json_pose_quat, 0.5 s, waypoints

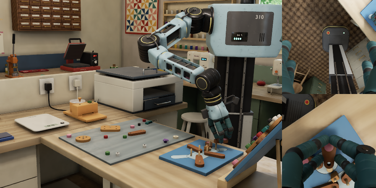R 430 -149 63, -8 33 -94, 97 23 0, 0, tips 19 -6 131, 19 7 130, -19 16 131, -19 -17 131. L 396 113 414, 0 0 -100, 0 -100 0, 112, tips 19 66 131, 19 -66 131, -19 -66 131, -19 66 131. Base. Camera 1587 -415 455, -98 -3 -21, -3 100 2
{"right": {"position": [0.430, -0.149, 0.063], "rotation": [0.132, -0.611, -0.774, -0.106], "gripper": 0.000, "thumb": [0.019, -0.006, 0.131], "index": [0.019, 0.007, 0.130], "middle": [-0.019, 0.016, 0.131], "ring": [-0.019, -0.017, 0.131]}, "left": {"position": [0.396, 0.113, 0.414], "rotation": [0.000, 1.000, 0.001, -0.001], "gripper": 0.112, "thumb": [0.019, 0.066, 0.131], "index": [0.019, -0.066, 0.131], "middle": [-0.019, -0.066, 0.131], "ring": [-0.019, 0.066, 0.131]}, "base": [0.000, 0.000, 0.000]}

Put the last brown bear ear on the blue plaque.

{"right": {"position": [0.430, -0.149, 0.050], "rotation": [0.133, -0.611, -0.773, -0.107], "thumb": [0.019, -0.005, 0.130], "index": [0.019, 0.004, 0.129], "middle": [-0.019, 0.011, 0.130], "ring": [-0.019, -0.010, 0.129]}}
